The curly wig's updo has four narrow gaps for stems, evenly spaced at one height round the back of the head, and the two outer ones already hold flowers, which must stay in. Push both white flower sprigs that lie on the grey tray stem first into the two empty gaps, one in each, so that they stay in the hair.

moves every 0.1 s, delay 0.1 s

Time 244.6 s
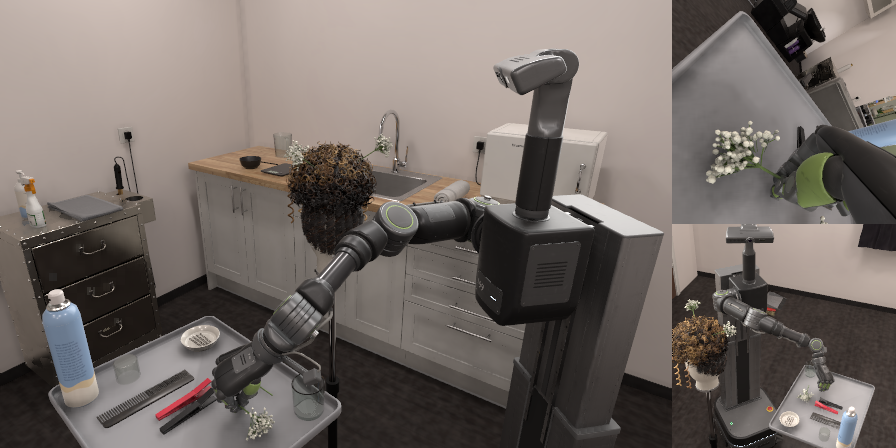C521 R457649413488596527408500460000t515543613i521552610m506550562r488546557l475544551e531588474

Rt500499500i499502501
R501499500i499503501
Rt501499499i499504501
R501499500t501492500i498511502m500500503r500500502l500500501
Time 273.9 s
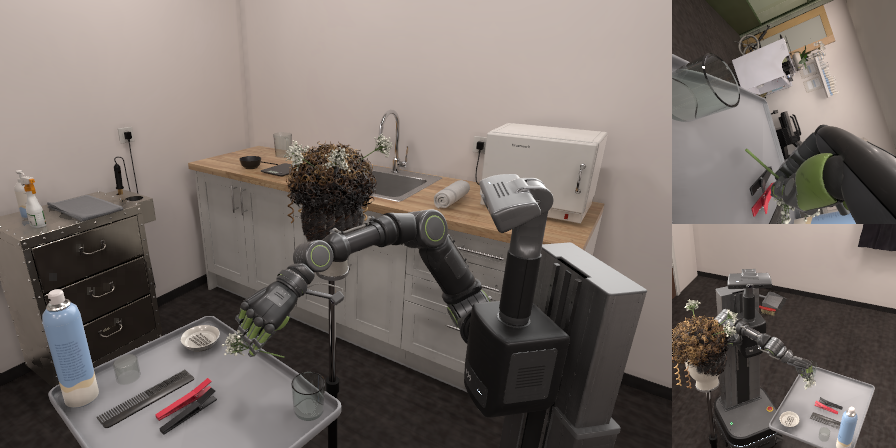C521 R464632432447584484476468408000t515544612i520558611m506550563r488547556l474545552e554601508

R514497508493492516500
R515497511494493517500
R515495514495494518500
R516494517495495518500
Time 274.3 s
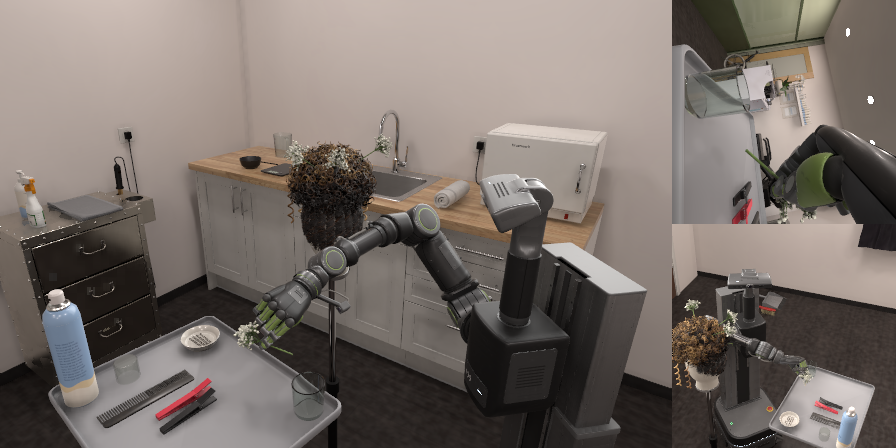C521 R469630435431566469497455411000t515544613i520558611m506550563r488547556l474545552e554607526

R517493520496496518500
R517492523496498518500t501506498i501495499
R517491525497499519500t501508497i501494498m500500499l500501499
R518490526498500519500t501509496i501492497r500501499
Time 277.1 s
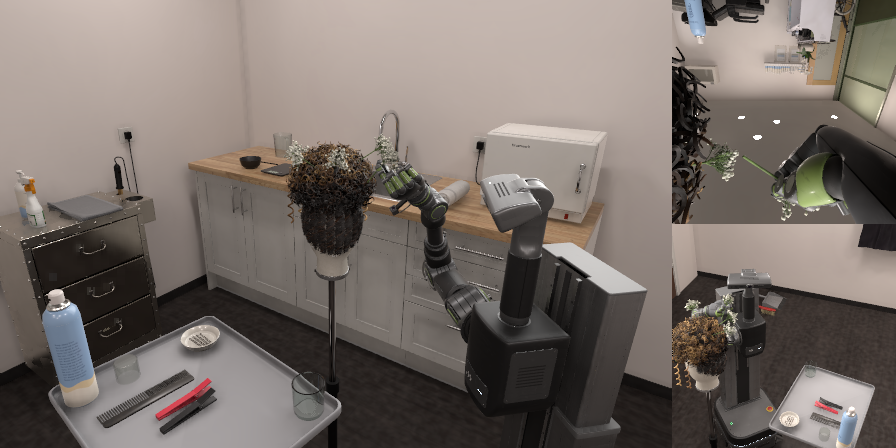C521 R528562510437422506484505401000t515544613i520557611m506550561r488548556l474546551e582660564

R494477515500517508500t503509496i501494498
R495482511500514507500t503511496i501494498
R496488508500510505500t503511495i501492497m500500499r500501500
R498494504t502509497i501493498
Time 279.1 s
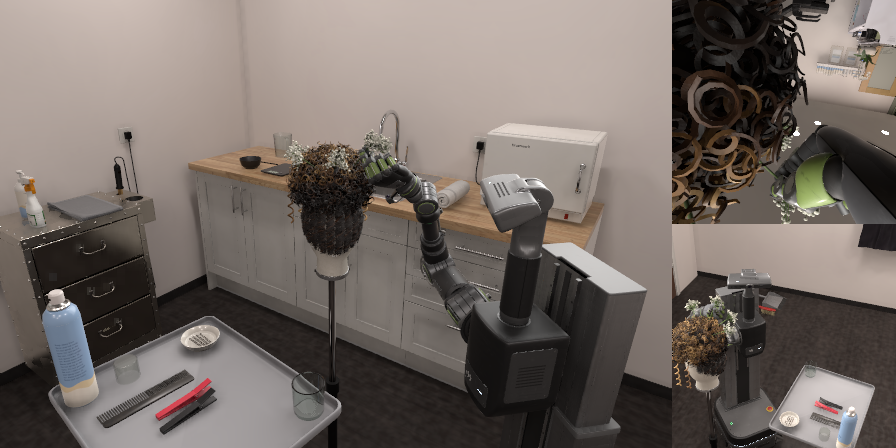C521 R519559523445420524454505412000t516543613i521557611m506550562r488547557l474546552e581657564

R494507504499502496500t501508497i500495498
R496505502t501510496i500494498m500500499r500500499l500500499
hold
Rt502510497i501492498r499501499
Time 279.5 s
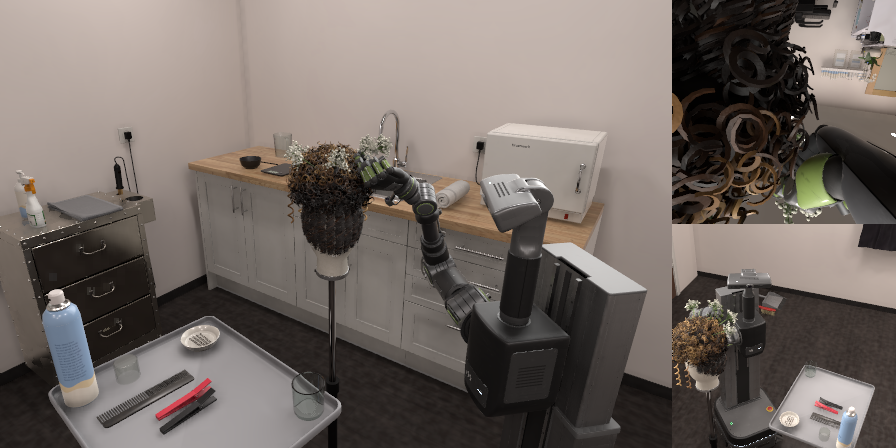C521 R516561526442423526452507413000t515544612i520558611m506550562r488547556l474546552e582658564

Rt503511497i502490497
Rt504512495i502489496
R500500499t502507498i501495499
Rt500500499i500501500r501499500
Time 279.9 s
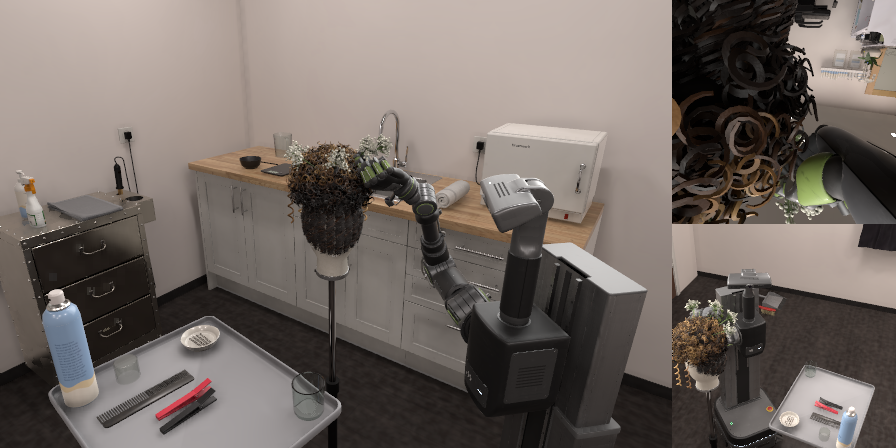C521 R516561525442423526452507412000t515545612i520557611m506550562r487548556l474546551e582658564

Rt500499499i500501500
Rt500498499i499502500
Rt500498500i499502501
Rt500497500i499503501
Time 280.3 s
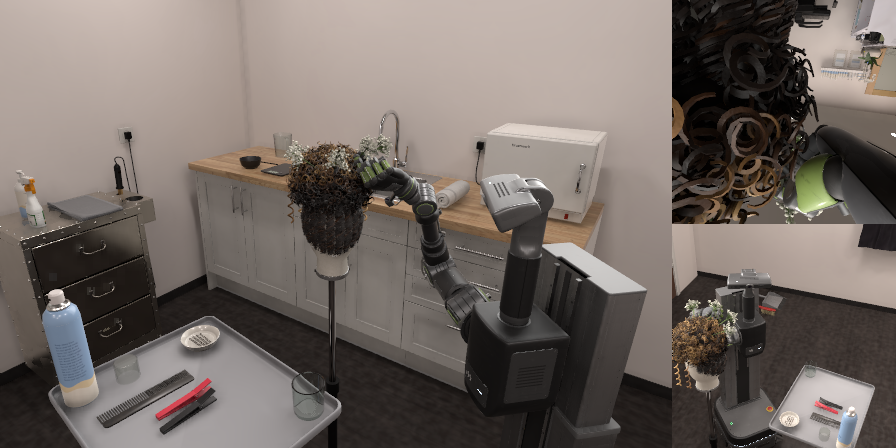C521 R516562526442423526452507412000t514542612i520560611m506550562r488547556l474546551e582659564

Rt501490501i499508502m500500503r500500503l500499502
Rt501490501i499507501m500499506l500498503
Rt501493501m500499506l500499504
Rm500501505r499500505l500500504
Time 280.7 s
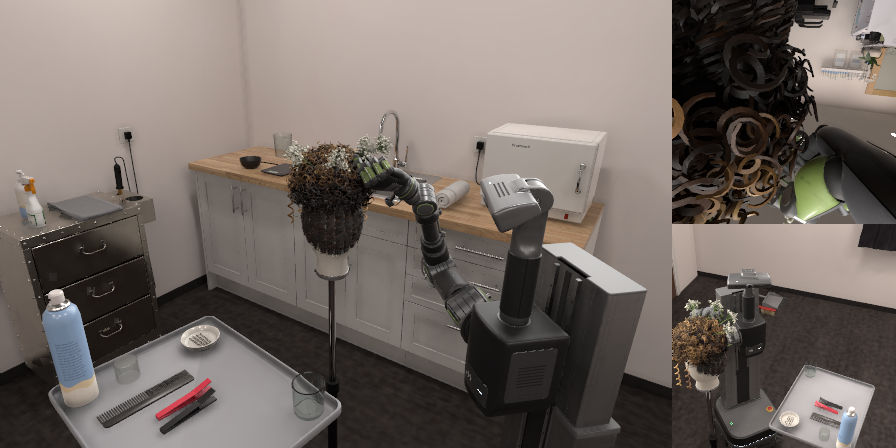C521 R516562526442423526452507413007t515534613i519566613m506549566r488547558l474544553e582659564

Rm500501504l500500504
Rt501499500r500499504
hold
hold
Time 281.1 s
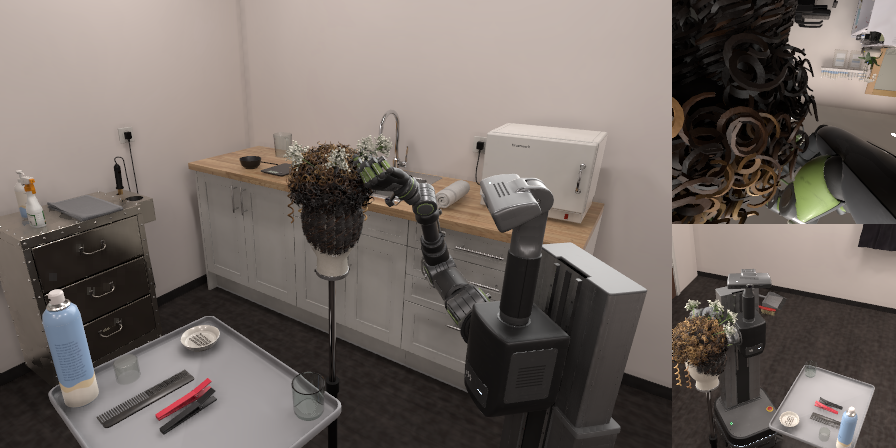C521 R517562526442423526452507412010t516532613i519567613m506550570r488546563l474544558e582659564

R503503497t500498500i499503500
R507508495
R514514492
R520519489
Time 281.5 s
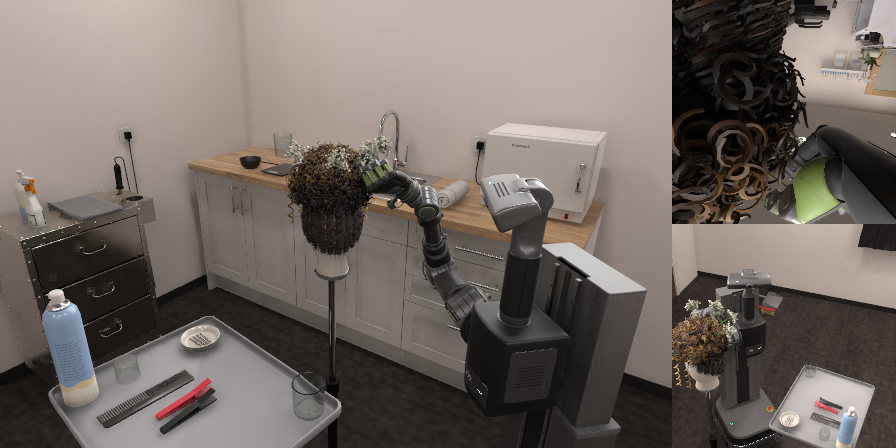C521 R519564525442423526452507412011t516531613i519567613m506550571r488546563l474544558e583660564

R525519489503498499500
R528514491508496497500
R532506496511495497500t500497500i499507500
R538499499511494497500t500494500i499509500
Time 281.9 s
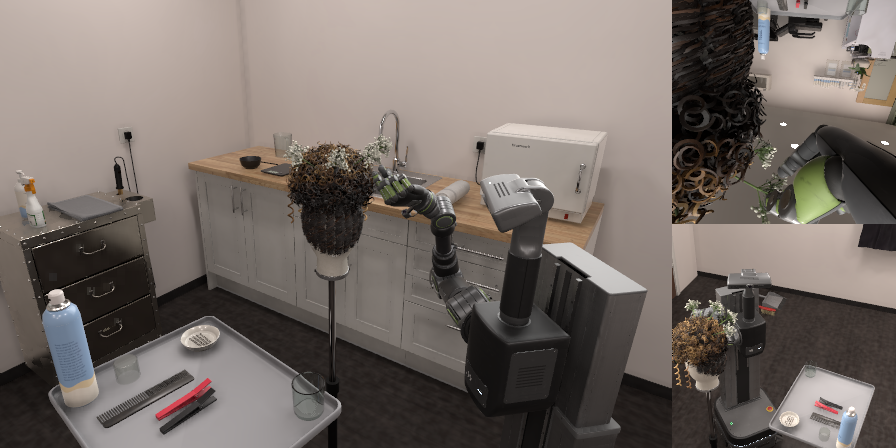C521 R530571521439423518455514412012t516530613i519567613m506550571r488546563l474544558e588668563

R541494501510494497500t500497500i499506500
R541490502509495498500t500493500i499509500
R530491501507497498500t500493500i499510500
R514495500
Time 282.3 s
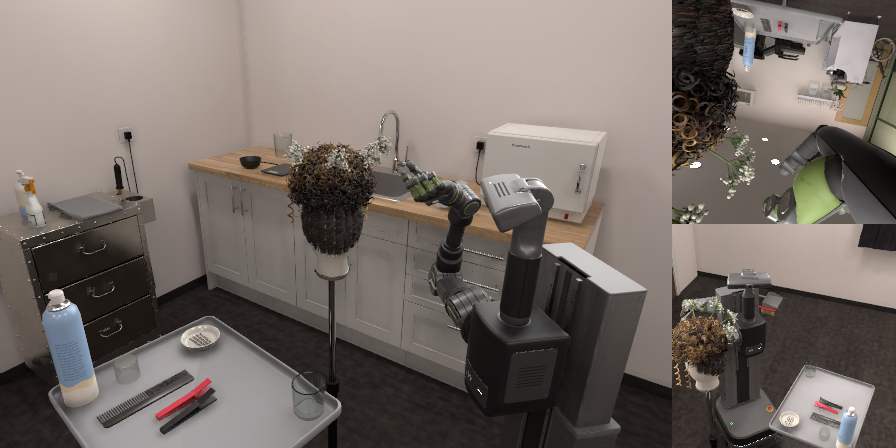C521 R547569522436423503463528412021t516524613i518573613m506550571r488546563l474544558e586668563

hold
hold
hold
hold
hold
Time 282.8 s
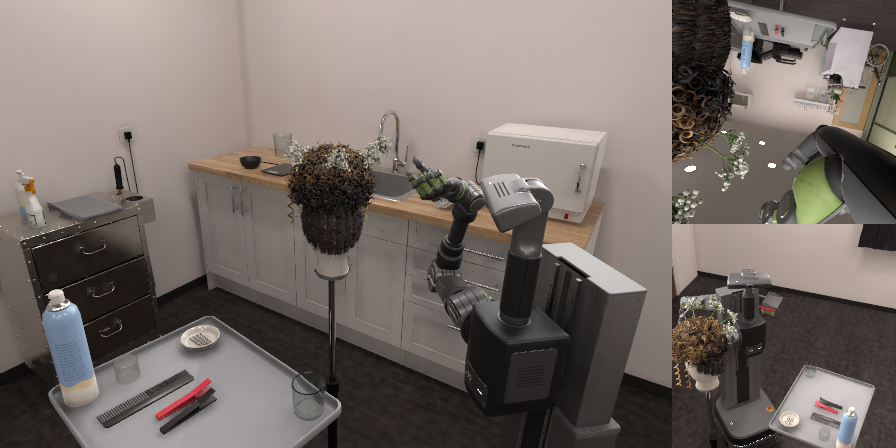C521 R549568522435424501463530412029t516520613i517580613m506550571r488546563l474544558e585665563

R497500498
hold
hold
hold
hold
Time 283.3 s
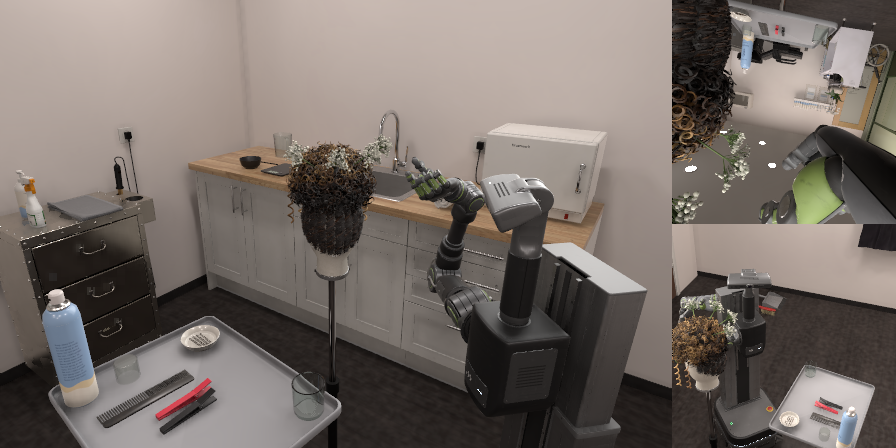C521 R548568522435424501463530412029t516519613i517580613m506550571r488546563l474544558e585665563

hold
hold
hold
hold
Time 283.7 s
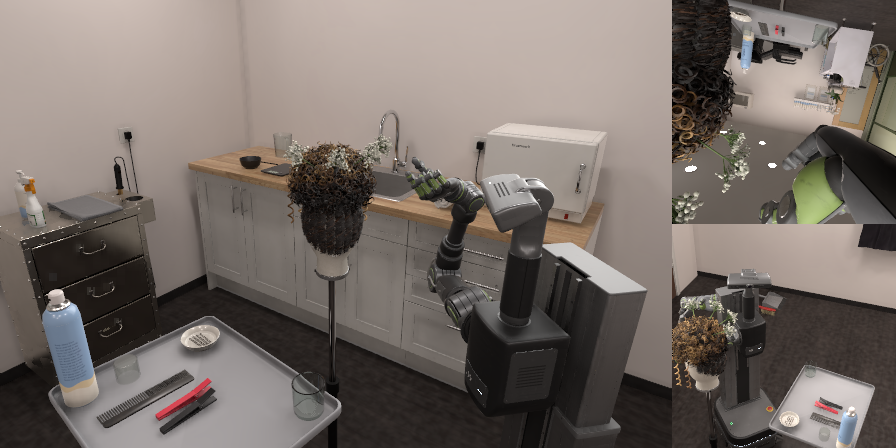C521 R548568522435424501463530412029t516519613i517580613m506550571r488546563l474544558e585665563

hold
hold
hold
hold
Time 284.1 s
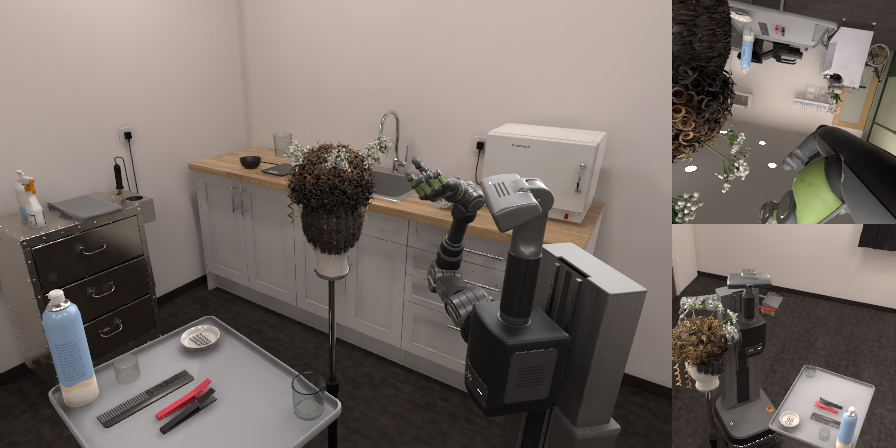C521 R548568522435424501463530412029t516519613i517580613m506550571r488546563l474544558e585665563

done
